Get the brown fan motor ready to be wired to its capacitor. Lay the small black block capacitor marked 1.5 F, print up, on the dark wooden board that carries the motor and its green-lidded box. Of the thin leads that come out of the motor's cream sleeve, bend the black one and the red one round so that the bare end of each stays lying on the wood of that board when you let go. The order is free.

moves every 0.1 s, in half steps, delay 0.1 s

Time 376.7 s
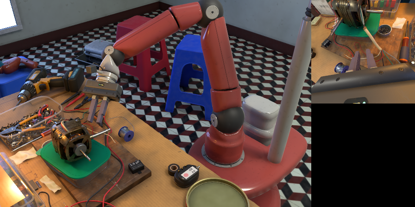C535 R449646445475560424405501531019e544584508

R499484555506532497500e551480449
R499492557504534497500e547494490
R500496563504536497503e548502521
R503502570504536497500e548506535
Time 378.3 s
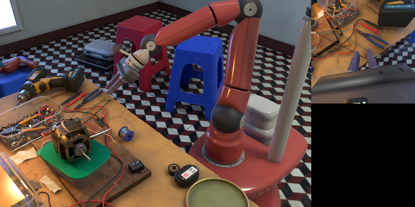C535 R452653498430568479472501596022e576586517

R500498500502500500500
hold
hold
hold
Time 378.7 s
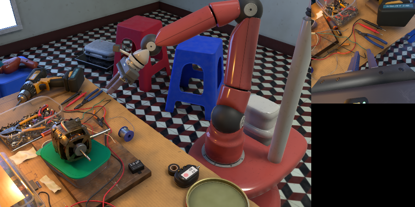C535 R452653498430568480473500596022e576586516

hold
R498502498
hold
hold
R500500500
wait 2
R493512497500500500496
R489522496500500500490
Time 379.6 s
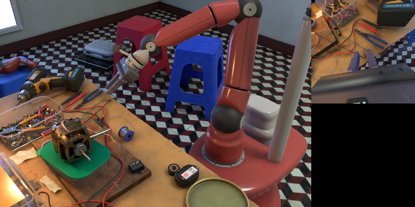C535 R452653498430568480473500596022e576586516

R485530496
R487528496
R491524497
R496518499
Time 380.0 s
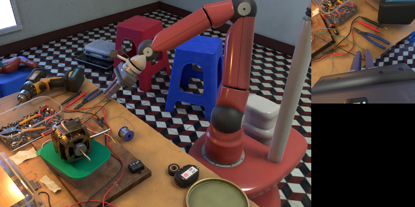C535 R449659498430568480473500596012e570585517

R496514499
R498512498
R500508498
R500504500500500500488
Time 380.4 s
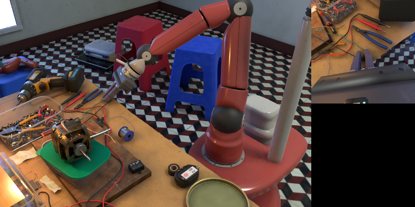C535 R448662498429568480472500596012e568585517

hold
hold
hold
hold
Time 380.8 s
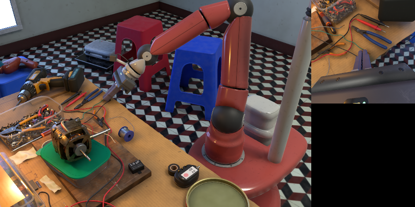C535 R448662498429567480473500596001e568586518

hold
R499486494
R496468490500498498500
R492450487500496500500
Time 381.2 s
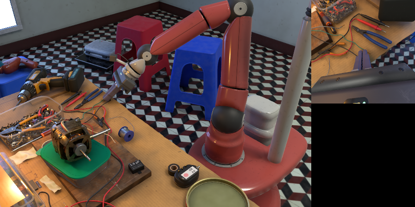C535 R448661497429568480472500596001e569585517

R487442482500492500500
R479446469502482498500
R473458456502474498500
R469470448502468498500
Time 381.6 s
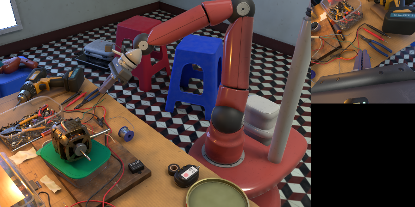C535 R445650493432568475466500594001e568585517

R467476447502466498500
R467478447502464498500
R469480446502464498500
R469480446504466497500
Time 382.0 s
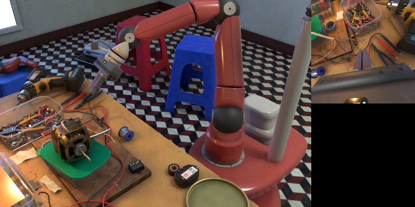C535 R439644482441570460444500583001e557588524

R469480444504466497500e422524521
R468484440503466495500
R467492436505466495500
R468502428509468494500
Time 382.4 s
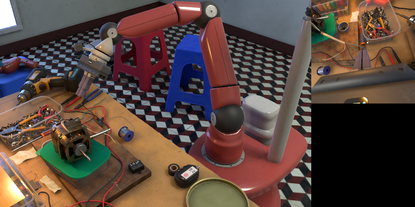C535 R432641471455573448424500566001e541593528

R467512424511472494500e408522470
R469522424513476492500e411522464
R474526427513480494500e420520458
R479528434511482494500
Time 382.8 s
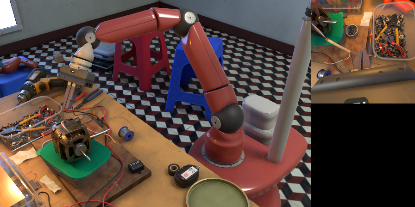C535 R424643455471579446412500548001e521598522

R485530446511484494500
R486532452512486496500
R489530455510486498500
R495530466512490496500
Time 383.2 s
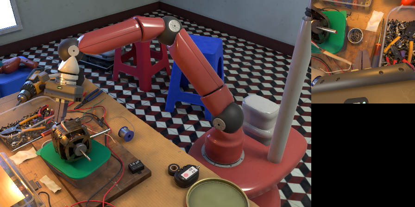C535 R420650443481585450407500536001e508602513

R501526480512494496500
R507514495512502496500
R512506510512506496500
R510500511
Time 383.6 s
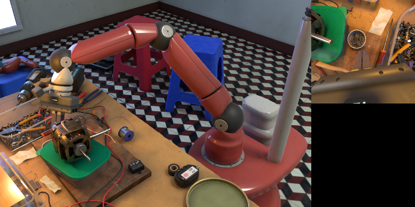C535 R420656438486589457405501532001e503603507

R505500505502502500500
hold
hold
hold
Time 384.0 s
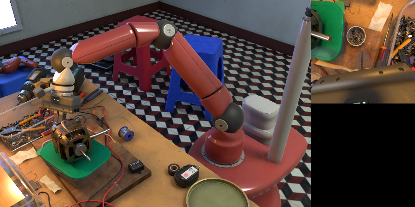C535 R421656439486590460406500535001e505602507

hold
R504496499
hold
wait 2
R502498500500500500521
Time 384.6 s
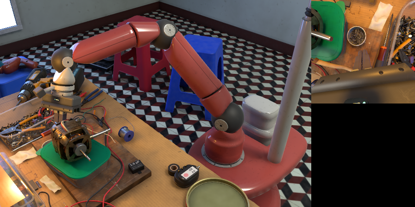C535 R421656439486590460406500535001e505601507

hold
hold
hold
hold
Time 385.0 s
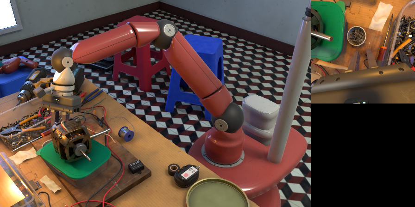C535 R421656439486590460406501535022e505602507

hold
hold
hold
hold
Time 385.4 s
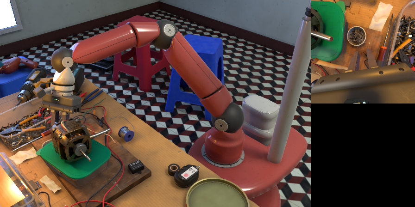C535 R421656439486590460406501535022e505602507

R502478500e498502500
R502458502500500502505e502498500
R509444509496502503500
R519438519493508505511
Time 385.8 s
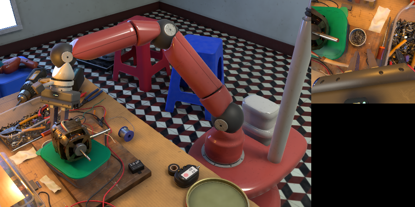C535 R421651439485590460406500535027e505601507

R532440535489518508500
R542448546484526511507
R547454553482530511500e609456535
R549456555481530509506e610462527
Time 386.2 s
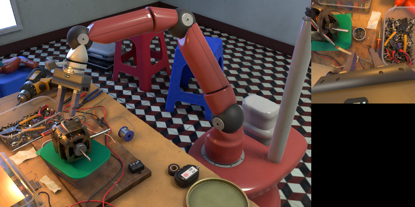C535 R428639448473585454412498548041e520593511

R547458555483530509500e610468517
R543460552484528511503e603476512
R535468541487522508500e581486511
R525478528491516506500e554494509
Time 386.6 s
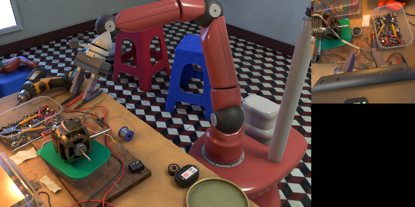C535 R438630459457576451425499566050e543586515

R512488514
hold
hold
hold
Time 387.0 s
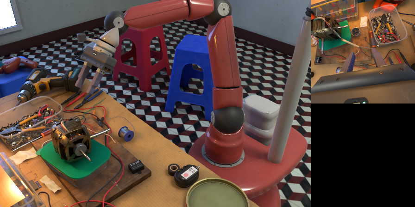C535 R440628461453574452428500569050e550585516

hold
hold
hold
hold
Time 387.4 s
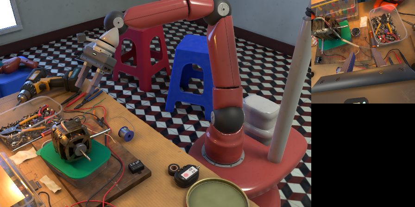C535 R440628461454574452428500569050e550585516

hold
hold
hold
hold
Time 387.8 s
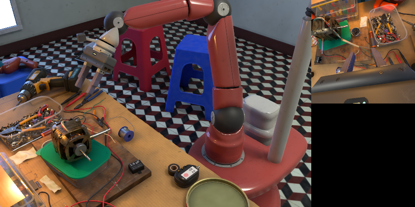C535 R440628461454574452428500569050e550585516

hold
hold
hold
hold
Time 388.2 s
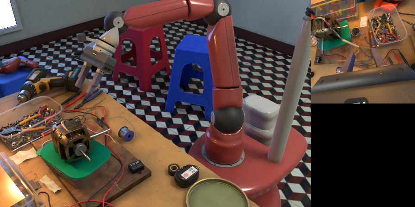C535 R440628461454574452428500569050e550585516

hold
hold
hold
hold
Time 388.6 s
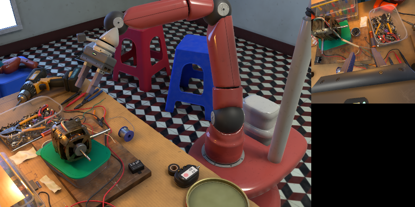C535 R440628461454574452428500569050e550585516

hold
hold
hold
hold
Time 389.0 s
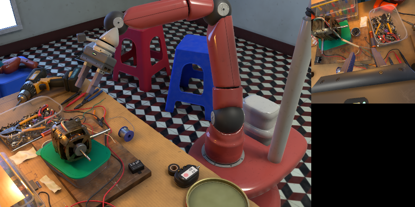C535 R440628461454574452428500569050e550585516

done
